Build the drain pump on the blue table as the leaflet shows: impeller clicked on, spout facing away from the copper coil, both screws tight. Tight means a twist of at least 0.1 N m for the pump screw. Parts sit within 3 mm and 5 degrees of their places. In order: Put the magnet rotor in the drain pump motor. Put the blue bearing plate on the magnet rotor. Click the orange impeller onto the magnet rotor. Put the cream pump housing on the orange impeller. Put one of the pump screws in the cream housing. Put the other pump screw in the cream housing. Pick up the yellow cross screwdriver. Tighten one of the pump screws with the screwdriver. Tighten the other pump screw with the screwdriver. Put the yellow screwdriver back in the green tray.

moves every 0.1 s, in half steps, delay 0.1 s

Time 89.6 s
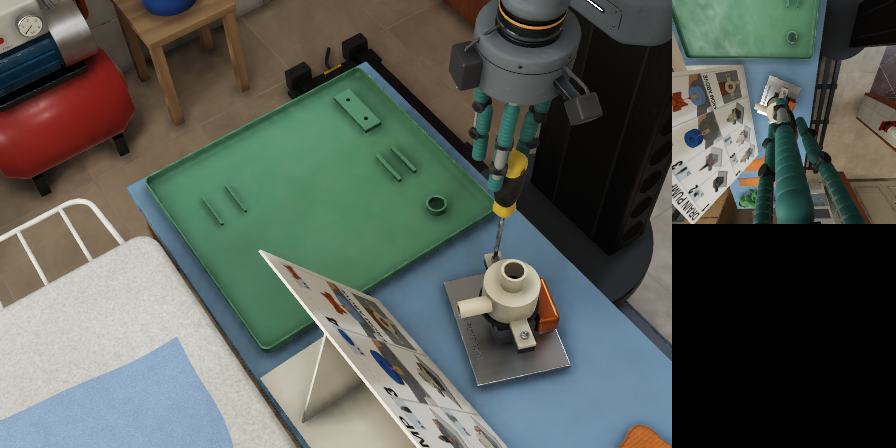C554 R536696409495600498512503599038e566604460

R494498487499386497500
R501500484501386498500
R503502483501386498500
R506500480502384497500
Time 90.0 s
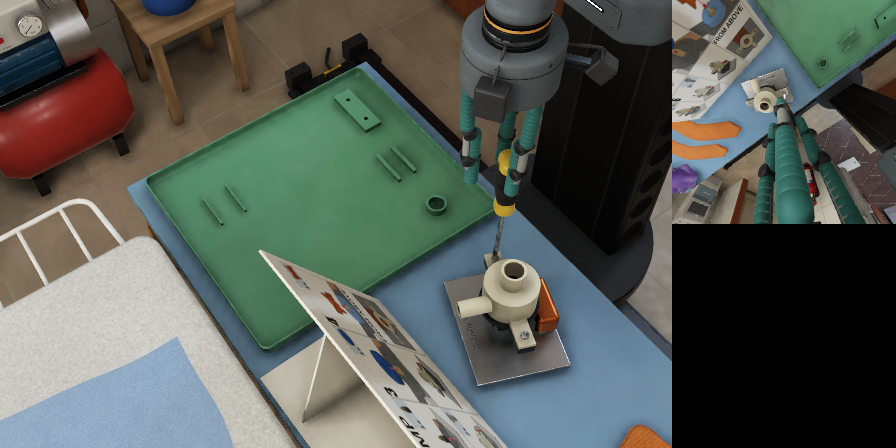C554 R535696407499600496441503581038e560604460

R505500484500386496500
R509500489499386497500
R513500491499386497500
R516500493501386498500
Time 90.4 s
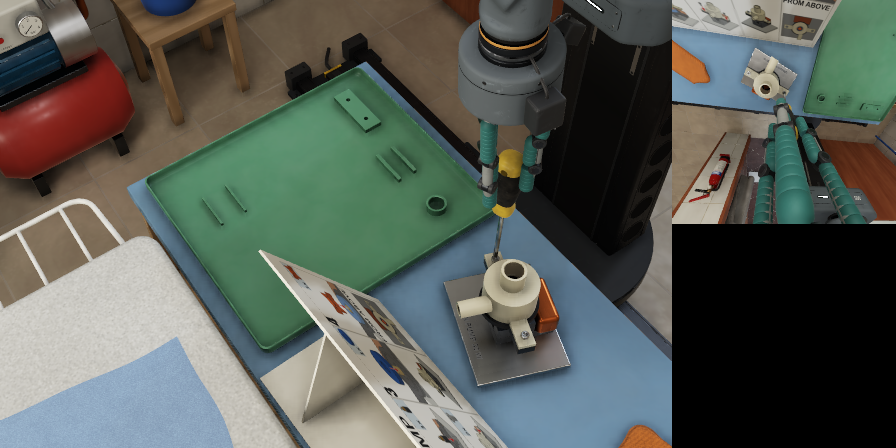C554 R537696403504600498400504498038e555606457

R517500496501384498500
R515500502499386497500
R516500508499384497500
R515500507501394498500e508502495
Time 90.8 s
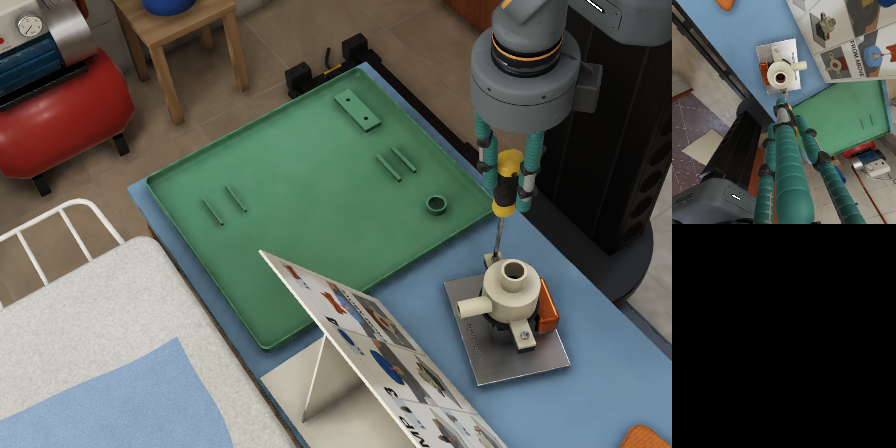C554 R540696403506600503436506423038e553608455

R508500505501434498500
R506500501500476500500
hold
R497498501500500500500
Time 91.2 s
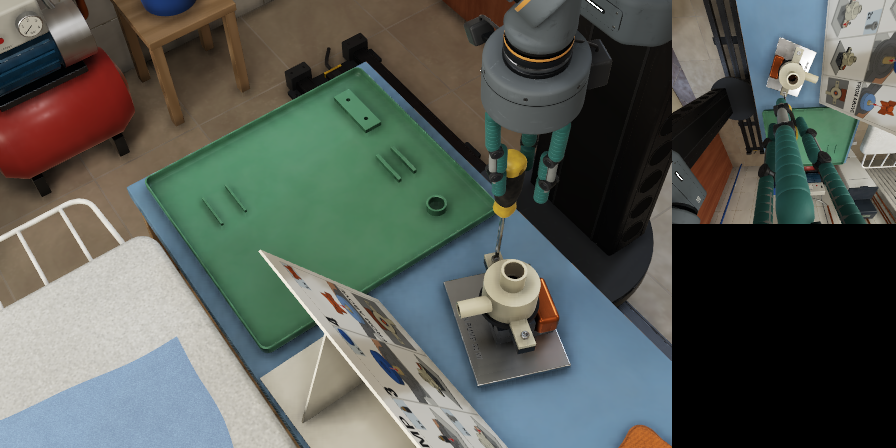C554 R542696404505600505472506404038e554608455

hold
hold
hold
R500500500500498500500
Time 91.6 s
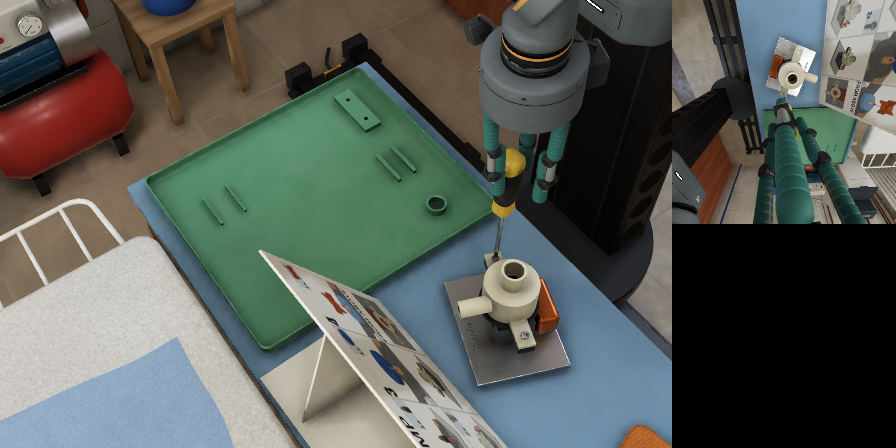C554 R542696404505600505472506404038e553608455

hold
hold
R502502501
R502506501
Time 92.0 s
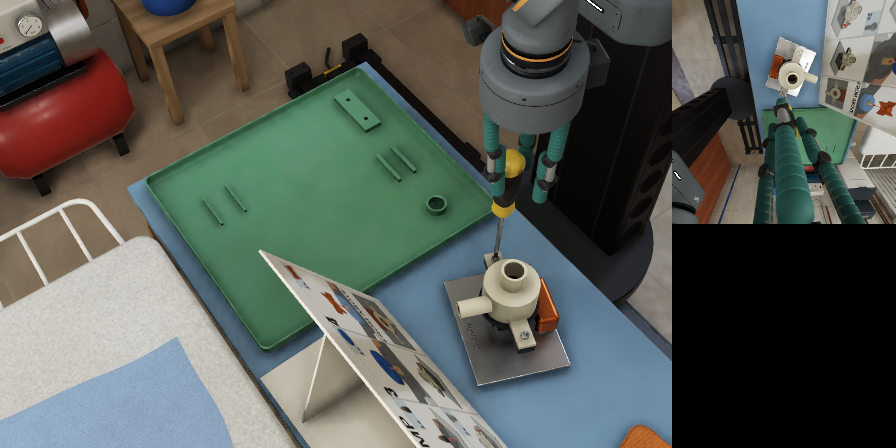C554 R542696403505600505473506404038e553608455

R502510501
R500512500500508500500
R493508496500548500500
R487508490502590501500
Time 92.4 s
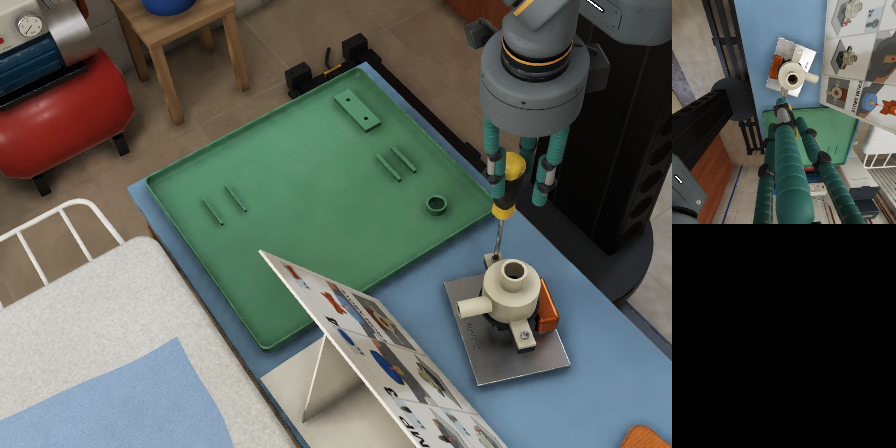C554 R542697404505600504467506406038e553608455

R484508492502612501500
R484508499499616502500
R483508504499616502500
R486508508499616502500
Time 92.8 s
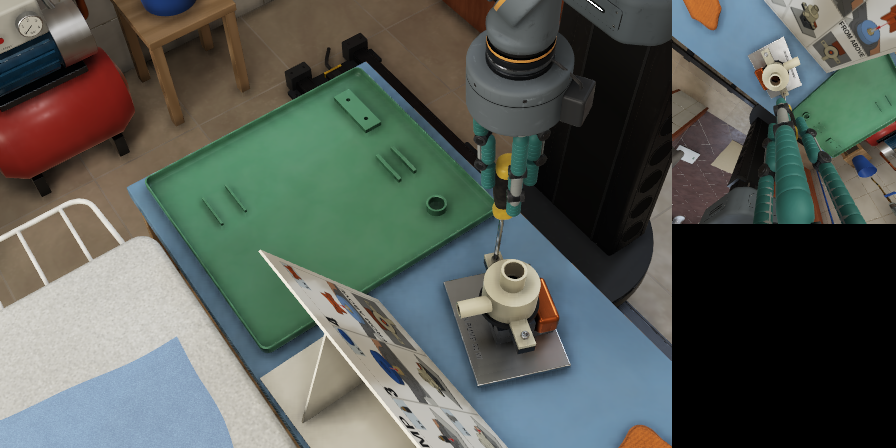C554 R538697403506600500409505459038e553608455

R486508508502618501500
R489508510502618501500
R490508515500616500500
R492508516500616500500
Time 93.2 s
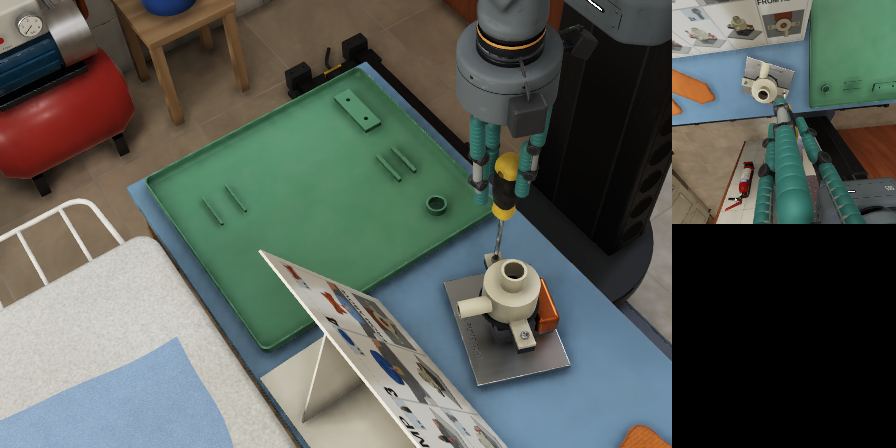C554 R535697404503600496410504542038e556606458

R497508517500616500500
R502508515502616501500
R505508515502616501500
R509506513502616501500
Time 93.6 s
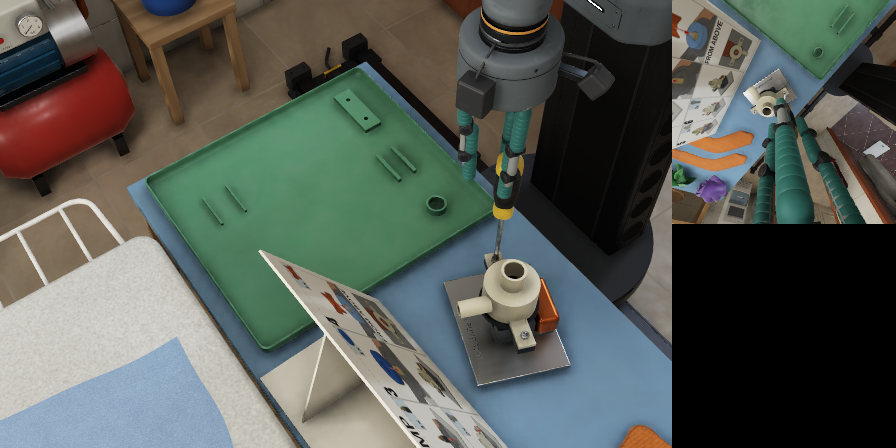C554 R535697408498600495473504596038e561604460

R510506511502616501500
R514506508502618501500e534504491
R516506508501616503500
R518508504501616503500
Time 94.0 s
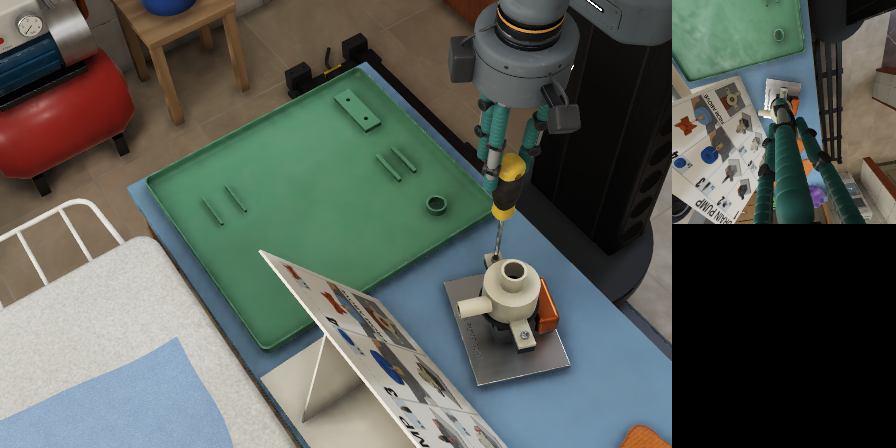C554 R537697411495600499555503584038e567604460

R516508501502616501500
R514508500500616500500
R515508495500616500500
R513506494500610500500
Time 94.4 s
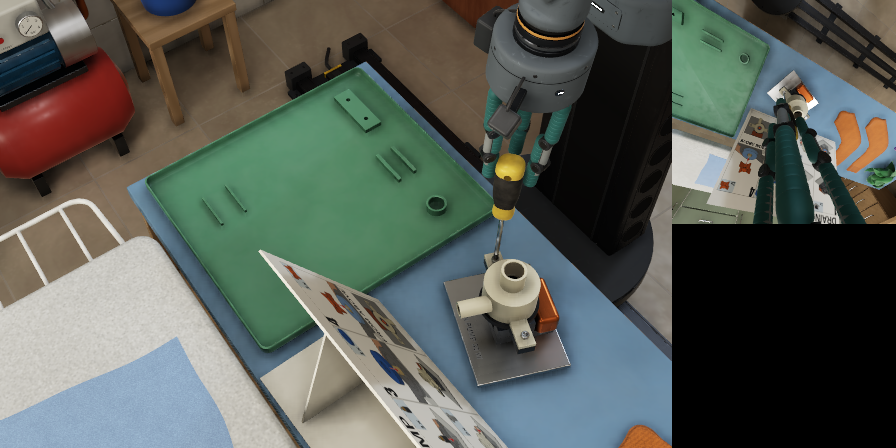C554 R541697411495600503599505514038e571605457

R510498492502568501500
R500490500501518498500
R495490504501458498500
R487494509499410497500
